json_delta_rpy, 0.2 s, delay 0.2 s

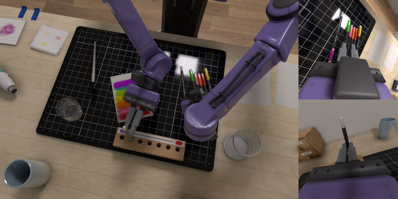R 682 -51 898, 98 -14 -16, -14 -99 0, 8. L 498 126 818, -66 0 -75, -35 88 31, 15. Base. Camera 791 46 1499, -33 -10 -94, -24 97 -2

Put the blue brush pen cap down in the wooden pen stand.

{"right": {"position": {"x": -0.2, "y": -0.1, "z": -1.0}, "grip": 0.00}}
